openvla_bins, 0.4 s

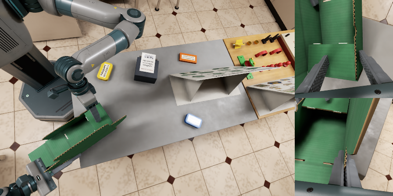R -313 255 655, 59 -29 75, 59 79 -15, 2. L -247 70 670, -1 61 79, -67 -59 45, 72. Base. Camera 769, 14 -29 -95

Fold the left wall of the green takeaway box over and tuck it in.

128 128 128 128 128 128 0 138 138 154 184 128 138 190 128 128 128
